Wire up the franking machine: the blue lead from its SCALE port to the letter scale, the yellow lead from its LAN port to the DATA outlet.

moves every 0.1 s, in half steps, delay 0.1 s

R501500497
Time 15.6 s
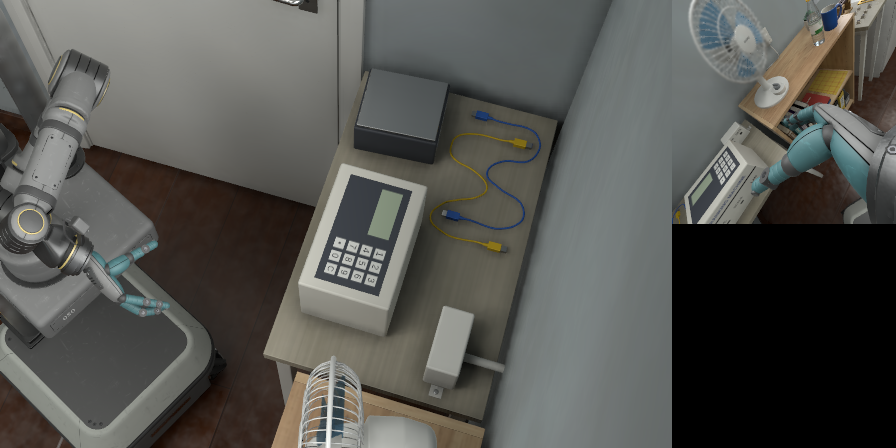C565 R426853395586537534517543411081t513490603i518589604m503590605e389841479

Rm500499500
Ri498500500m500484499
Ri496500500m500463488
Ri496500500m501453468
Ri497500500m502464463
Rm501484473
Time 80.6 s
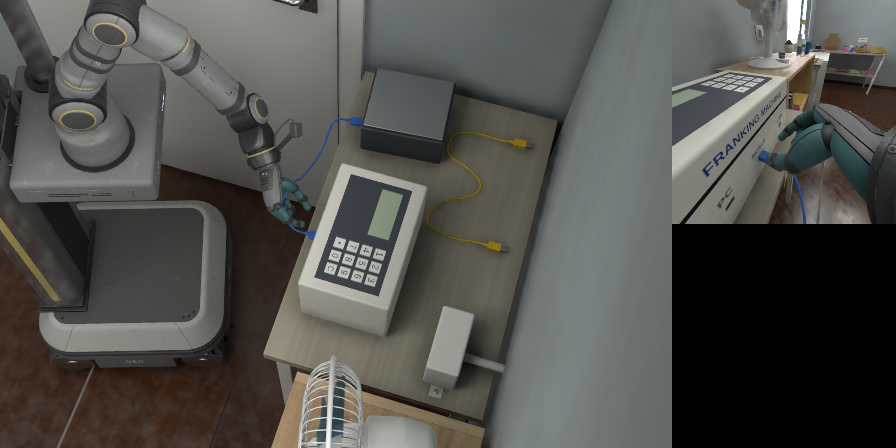C565 R481903451566572477470497405013t513521604i513558605m506536562e404815496

R540398557505492504500
R557418554505492504500
R558440545
R544462531504496502500
hold
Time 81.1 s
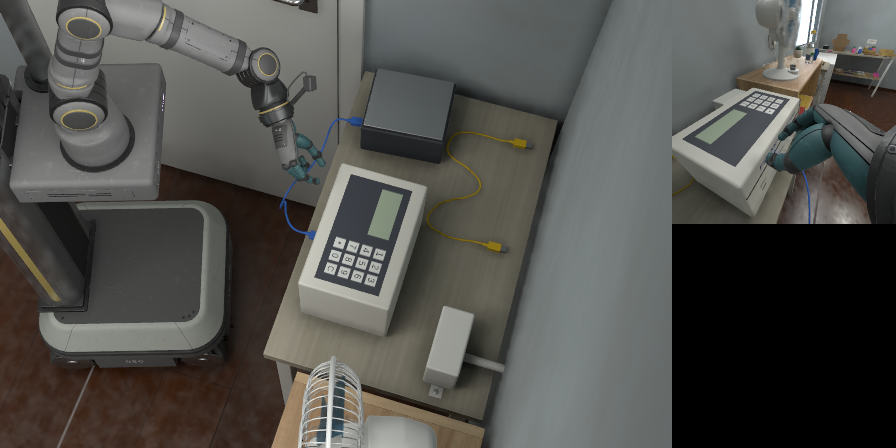C565 R491886462565574483475500403013t513521604i513558605m506536562e398813496

hold
R502498499
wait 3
B501500500
B507501496
B519502489
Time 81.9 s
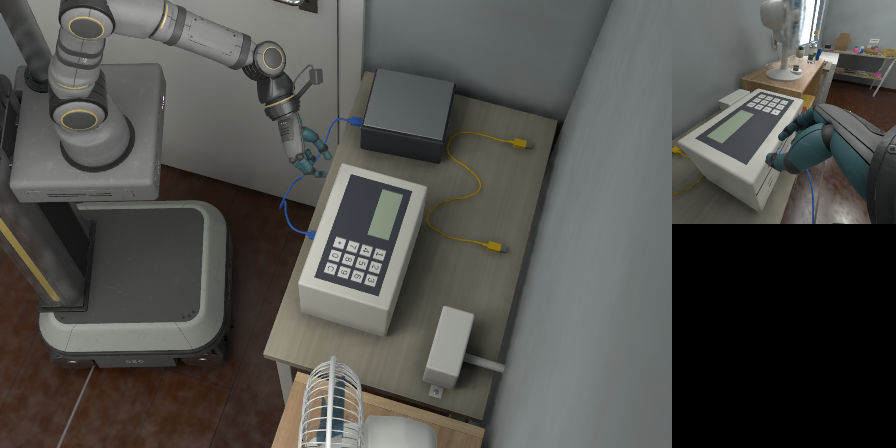C565 R492885462565574484475500403013t513521604i513558605m506536562e399813496

B533504481
B546505474
B555506469
B562506465
B565506463
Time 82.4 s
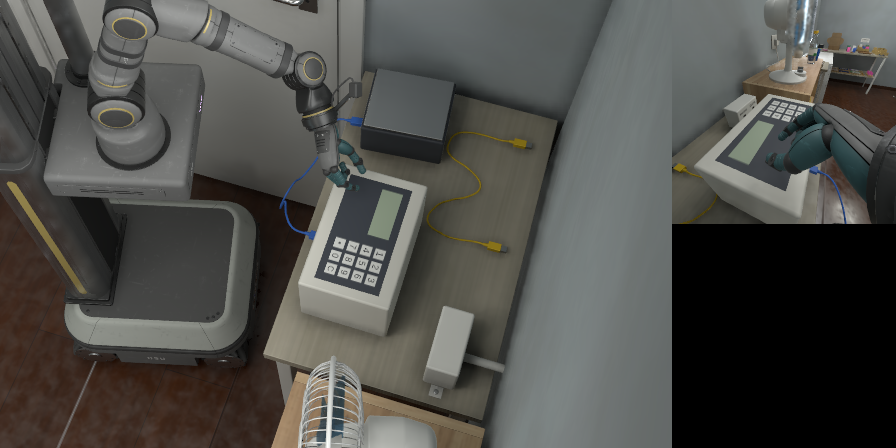C565 R510885454563575478467500406013t513521604i513558605m506536562e417813496

B565506463
B561506465
B554505469
B544504474
B532503481
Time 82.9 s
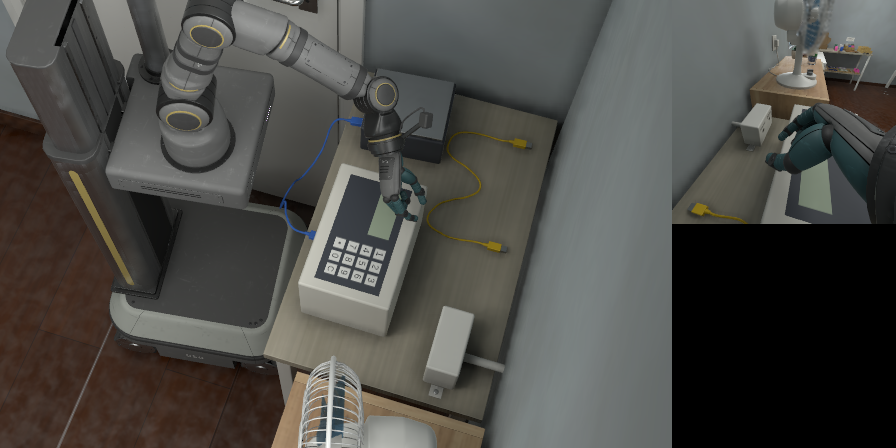C565 R536886439560575471456500410013t513521604i513558605m506536562e448813492

B519502489
hold
hold
hold
hold
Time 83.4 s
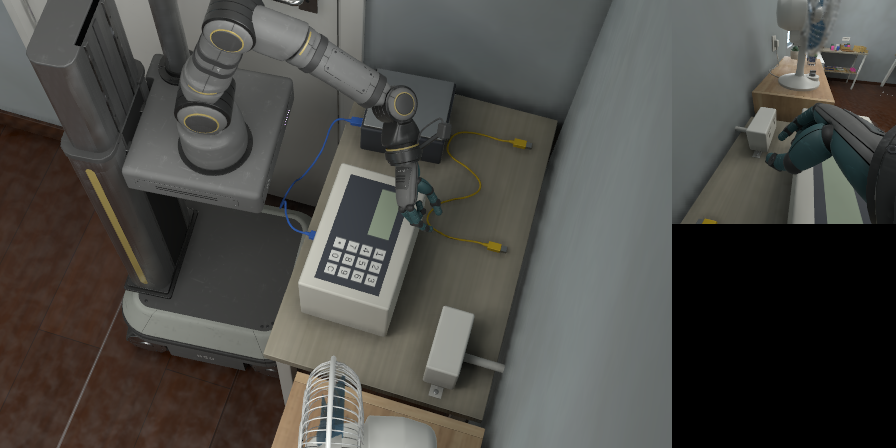C565 R540885435559575469453500412013t513521604i513558605m506536562e457813489

hold
R522514507505496508500
R543530518509494518500
R568556527515490531500
R580576534517486541500
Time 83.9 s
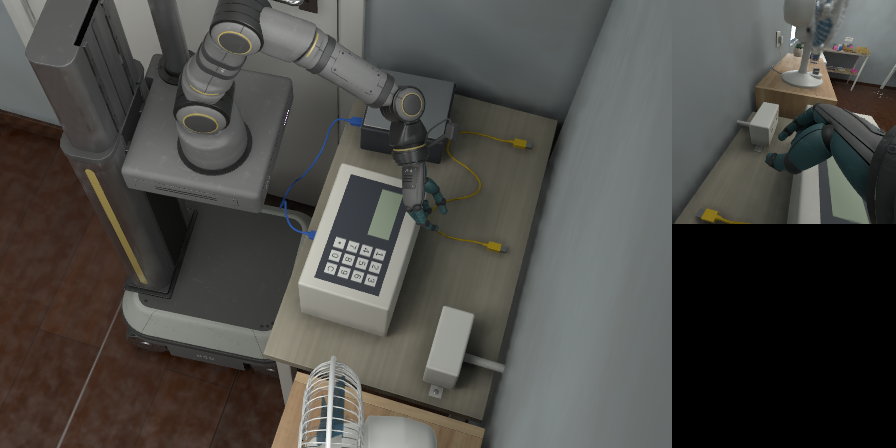C565 R546890437553581474456500410013t513521604i513558605m506536562e464816489

R583592536522482548500
R581600536521482551500
R573606531520482549500
R565604527518484546500
R548592519514486536500
